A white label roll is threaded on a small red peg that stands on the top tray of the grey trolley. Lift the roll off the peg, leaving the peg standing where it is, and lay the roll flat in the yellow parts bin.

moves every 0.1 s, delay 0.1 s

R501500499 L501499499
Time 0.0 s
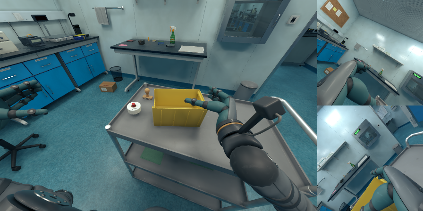C542 R538553324445512583583502555096t515488623i521606624m504606625r487607622l472604602e589593253 L412549314576507565559535427096t515512623i521394624m504394625r487393622l472396602e425610259

R503500499 L504501501499501502500
R507499499 L509503505498502506500
R509499499 L515505509496504510500
R510500499 L520507511495505512500
R510500499 L523510514495506514500
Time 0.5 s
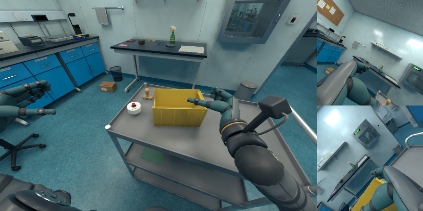C542 R541553324445512583583502555096t515488623i521606624m504606625r487607622l472604602e591593251 L418552318577520560550537422096t515512623i521394624m504394625r487393622l472396602e424609259

R510500499 L526511516494506515500
R510500499 L527513517494506515500
R511499499 L528515518494506515500
R511499499 L530516519494506516500
R510500499 L531517520494506516500
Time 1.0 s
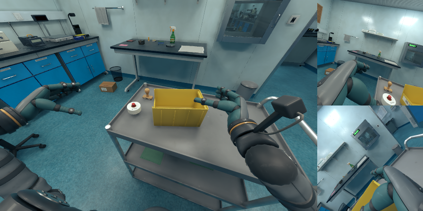C542 R546553325445512583583502555096t515488623i521606624m504606625r487607622l472604602e595592246 L433561328574549546529539413096t515512623i521394624m504394625r487393622l472396602e420607259

R510500499 L532517520494506515500
R509499499 L532518520494506514500
R508499499e507496493 L530518518495505513500
R507500499 L526516516496505511500
R507500499 L522513514497504509500
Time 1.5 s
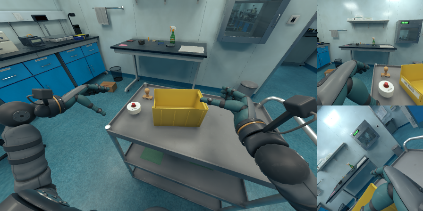C542 R551553325445512583583502555096t515488623i521606624m504606625r487607622l472604602e598590242 L448572339562571532509534406096t515512623i521394624m504394625r487393622l472396602e415601263

R507500499 L517511511498502507500
L511507506499501504500
hold
R501499498 L501499499500500500500
hold
hold
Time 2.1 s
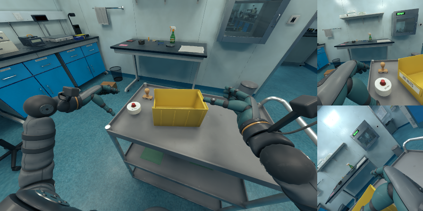C542 R552553325445512583583502555096t515488623i521606624m504606625r487607622l472604602e599590240 L453575342558576528504532405096t515512623i521394624m504394625r487393622l472396602e413599266

hold
hold
L500499498
R501500498
L501499498
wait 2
L502501503499505501500t500497501i500503501m500503500r500503500l500502501
L505502508497510501500t500496501i500505501m500505500r500505500l500503502
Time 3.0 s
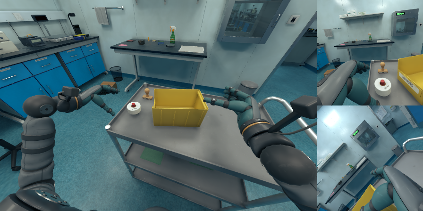C542 R553553324445512583583502555096t515488623i521606624m504606625r487607622l472604602e599590240 L454575342558577528503532405096t515512623i521394624m504394625r487393622l472396602e413598266

L508503511495513501500t500495501m500505500r500505500
L509504512495515502500t500495501i500504500m500505500r500505500
L509505513495516502500t500491502i500504501m500502500l500503501
L509506513495516501500t500498500i500501500m500502500l500501501
L509506512495516501500t500494501i500503501m500502500l500501501
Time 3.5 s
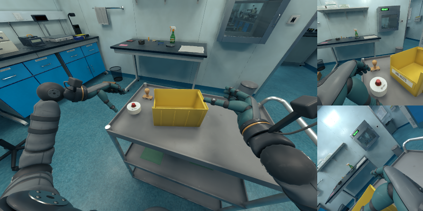C542 R553553324445512583584502555096t515488623i521606624m504606625r487607622l472604602e599590240 L458578348560580503476522406086t515503625i521402626m504400625r488401622l472400605e410589277

L510507512496516502500t500488501i500507501m500504500
L510508512496516502500t500503499i500499499m500501500
L510509512495516501500i500497499m500499500
L511510510495514501500
L511511508496513502500
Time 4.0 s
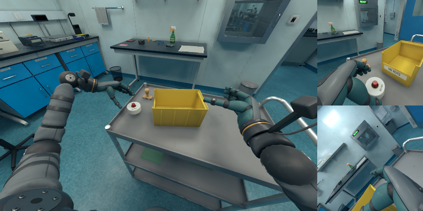C542 R553553324445512583584502555096t515488623i521606624m504606625r487607622l472604602e599590240 L463583355555580477447513416086t515503625i521402625m504402625r488401622l472402606e417581291

L512515505497511502500
L512518503498509501500
L510519500498506500500
L508518497499503500500
L506516495
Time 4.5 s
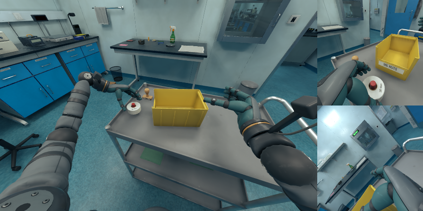C542 R552553324445512583584502555096t515488623i521606624m504606625r487607622l472604602e599590239 L468592356549579464433507426088t515505624i521402625m504402625r488401622l472402606e423581296

L504511495
L502505497
hold
L501499499
hold
Lt500497500i500503500m500503500r500503500l500503501
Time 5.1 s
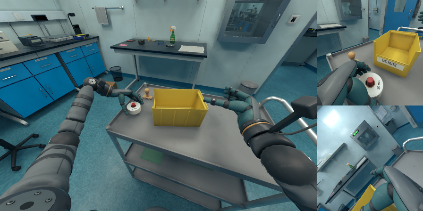C542 R552553324445512583583502555096t515488623i521606624m504606625r487607622l472604602e599590239 L469597355549580464433507426088t515505624i521402625m504402625r488401622l472402606e423583295

Lt500491500i500508500m500508500r500508500l500508503
Lt500487500i500512500m500512500r500512500l500512503
Lt500488500i500512500m500512500r500512500l500513501
Lt500488500i500512500m500512500r500512500
Lt500489500i500512500m500512500r500512500l500505498
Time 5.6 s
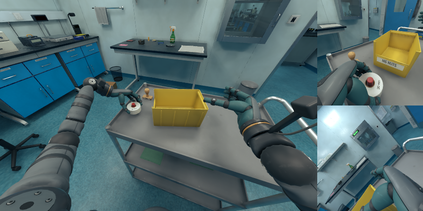C542 R552553324445512583583502555096t515488623i521606624m504606625r487607622l472604602e599590240 L470597355549580464433507426060t515491624i521416626m504416625r488416622l473421610e423583295

Lt500501500i500500499m500501500r500505500l499498499
Lt500492500i500501500r500500499
Lt500483499i500503500m500499499r500500499
Lt500479498i500507500m500502499r500501500
Lt500483498i500509499m500504499r500502500
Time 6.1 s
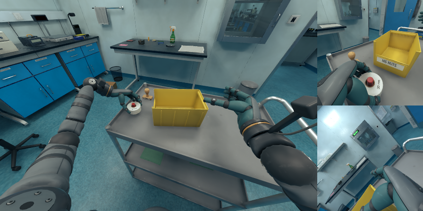C542 R552553324445512583583502555096t515488623i521606624m504606625r487607622l472604602e599590240 L469597355549580464433507426058t516489625i521416626m504416625r487418621l472419609e423583295

L501494499t500483498i500512499m500507499l500502500
L501487498
L500481498i500511499
L500477499t500482498
L500473499
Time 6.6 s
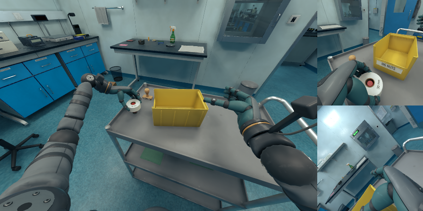C542 R552553324445512583583502555096t515488623i521606624m504606625r487607622l472604602e599590239 L469589355549580464433507426057t515490624i521417625m504417625r487418621l472421609e423581297

L501471499
L501472498
L501475498
L500485498
hold
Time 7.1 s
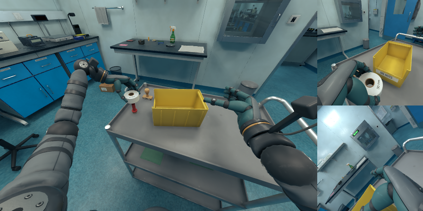C542 R552553324445512583583502555096t515488623i521606624m504606625r487607622l472604602e599590239 L469577355548580464433507426057t515490624i521417625m504417625r487418621l472421609e424575300

hold
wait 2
L507489498500505501500
L514479497501509501500
L522475495502512501500
L528475493503514501500
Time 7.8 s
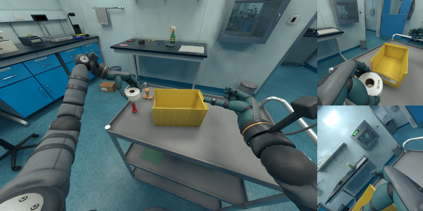C542 R553553324445512583584502555096t515488623i521606624m504606625r487607622l472604602e599590239 L473571355544580460426507433057t515490624i521417625m504417625r487418621l472421609e430569305

L534476492505515502500e523477515
L539478491506516502500e524477512
L541481490506516502500e531480512
L543484489507516502500
L543488489508515502500
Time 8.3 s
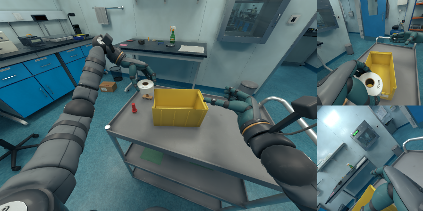C542 R552553324445512583584502555096t515488623i521606624m504606625r487607622l472604602e599590239 L493560351528586457410509458057t515490624i521417625m504417625r487418621l472421609e445558312

L543490489509514502500
L543493489510514502500
L542496488511513502500
L539500489511512503500
L535503489511511503500
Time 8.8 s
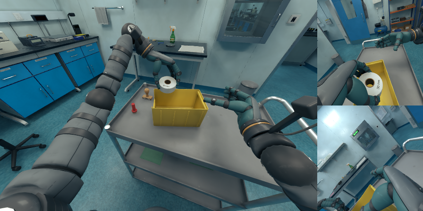C542 R551553321446512583584502554096t515488623i521606624m504606625r487607622l472604602e596589236 L514556343513594468401509487057t515490624i521417625m504417625r487418621l472421609e460551311

L529506491511508502500
L522507492510506501500
L515508494508504500500
L509507496507503500500
L503504497
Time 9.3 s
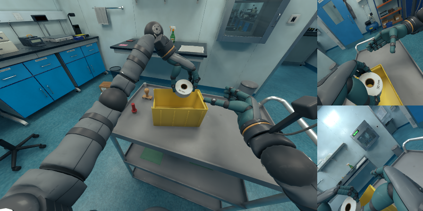C542 R551553321446512583584502554096t515488623i521606624m504606625r487607622l472604602e596589236 L527560340507599484400507501057t515490624i521417625m504417625r487418621l472421609e465553310

L500501498
hold
hold
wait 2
L498499499
L497500499
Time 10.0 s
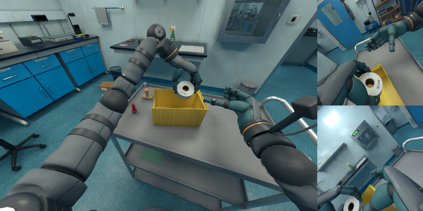C542 R551553321446512583584502554096t515488623i521606624m504606625r487607622l472604602e596589236 L527561340507599486400507502057t515490624i521417625m504417625r487418621l472421609e465553310

hold
hold
hold
L499512498500501500500t499484499i499509500m501505500r501502500
L499526497t499486499i499508500m501504500
L499536497500501500500t499488499i499507500
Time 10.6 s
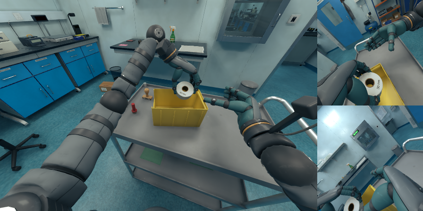C542 R552553324445512583583502555096t515488623i521606624m504606625r487607622l472604602e598590239 L529565343507599486400507502058t515490625i521417625m504417625r488418621l472421609e466558313

L500540498t500488499r500501500
L499541498t500489499i500506499m500503499e491526496
L499539498e491522496
L499534498500501500500t500490499
L499529499m500503500
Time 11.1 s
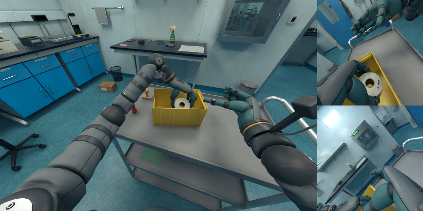C542 R551553321446512583584502555096t515488623i521606624m504606625r487607622l472604602e596589236 L527586339506599486400507504058t514490624i521417625m504417625r488418622l472421609e459571308

L499524499i499505500
L499519499
L500513500
L499509502t501490500
L499507503
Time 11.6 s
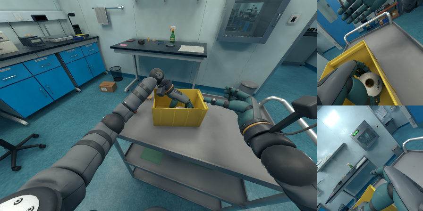C542 R552553324445512583583502555096t515488623i521606624m504606625r487607622l472604602e599590240 L529598343506599486400507504058t514490624i520417625m504417625r488418622l472421609e460577309

L500507504
L500507504
L499506503
L499504501
hold
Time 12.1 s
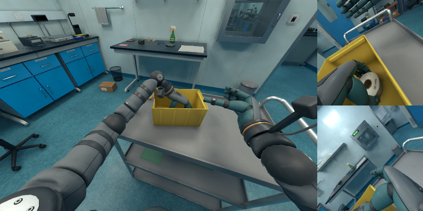C542 R552553324445512583583502555096t515488623i521606624m504606625r487607622l472604602e599590240 L529601345506599486400507504058t516490625i520417625m504417626r488418622l472421609e462577310

Lt498491499i501505500
hold
Lt498493499i500504500m500502499
Lt500498500i500501500m500501500r500501500
Lt500500501i499499500m500499500r500499500l500499500
Lt500501500i499499500m500498500r500498500l500498500
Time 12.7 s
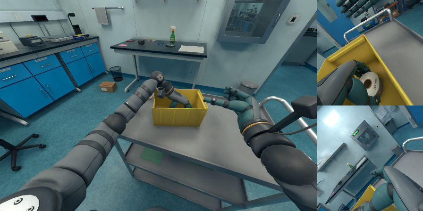C542 R552553324445512583583502555096t515488623i521606624m504606625r487607622l472604602e599590240 L529601346506599486400507504060t516492624i520416625m505417625r488418622l472421609e462577310

Lt500502500i500498500m500498500r500497500l500497500
Lt500502500i500497500m500497500r500497500l500497500
Lt500506500i500494500m500494500r500493500l500493500
Lt499510500i500490500m500489500r500489500l500485497
Lt499509500i501491500m500490500r500489500l500486496
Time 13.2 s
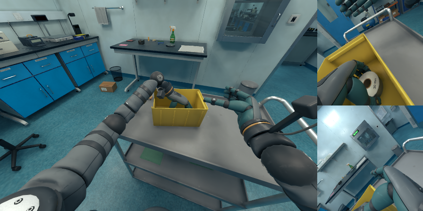C542 R552553324445512583583502555096t515488623i521606624m504606625r487607622l472604602e599590240 L529601345506599486400507504074t516498625i520409625m505409626r488409622l472411609e461577309

hold
hold
hold
L499498499
L499490499
L499480499
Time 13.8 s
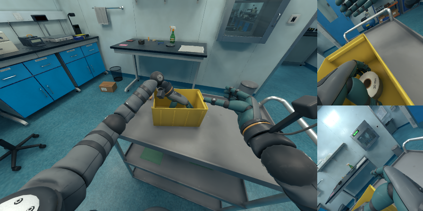C542 R552553324445512583583502555096t515488623i521606624m504606625r487607622l472604602e599590240 L529601345506599486400507504085t515504624i521403625m504403625r488402622l472402605e461576310

L500471499
L500463499501500499500
L499456498
L499450498502500499500
L499448498506500497500
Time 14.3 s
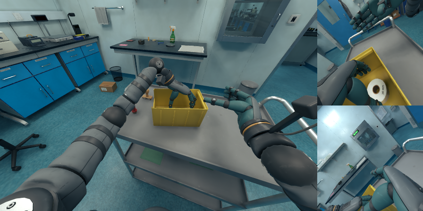C542 R551553321446512583584502554096t515488623i521606624m504606625r487607622l472604602e596589236 L527581342507599487400508504085t515504624i521403625m504403625r488402622l472402605e462564310

L499450497509499496500
L498458496512499494500
L498467496515499493500
L497476497516499492500
L498482497516499492500
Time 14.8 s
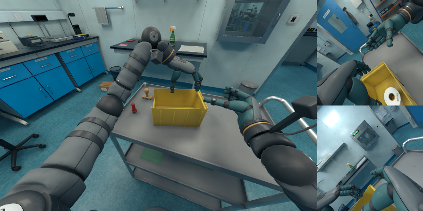C542 R552553324445512583583502555096t515488623i521606624m504606625r487607622l472604602e598590240 L529558345517598509402517505085t515504624i521403625m504403625r488402622l472402605e460559314

L498486497516499492500
L498488497516499492500
L498490497515499492500e486510498
L498491496514499493500
L498492496513499494500
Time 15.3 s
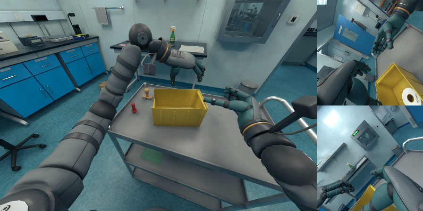C542 R552553324445512583583502555096t515488623i521606624m504606625r487607622l472604602e599590240 L529551345531587538405529510085t515504624i521403625m504403625r488402622l472402605e453565313

L499494497511499494500
L499496498509499495500
L499496499507500497500
hold
L500499498501500499500
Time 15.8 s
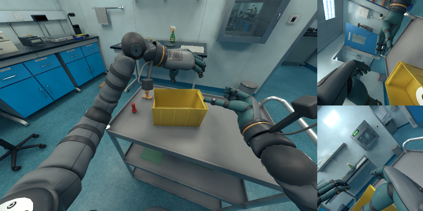C542 R552553324445512583583502555096t515488623i521606624m504606625r487607622l472604602e599590240 L529548345537576553407535514085t515504624i521403625m504403625r488402622l472402605e450568312

hold
L499500499
hold
hold
hold
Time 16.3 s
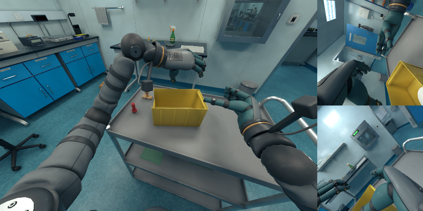C542 R552553324445512583583502555096t515488623i521606624m504606625r487607622l472604602e599590240 L529548345538576553408536514085t515504624i521403625m504403625r488402622l472402605e450569311

hold
hold
hold
hold
hold
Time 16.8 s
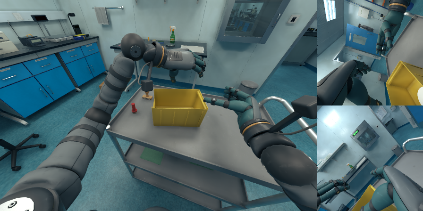C542 R552553324445512583583502555096t515488623i521606624m504606625r487607622l472604602e599590240 L529548345538576553408536514085t515504624i521403625m504403625r488402622l472402605e450569311

done
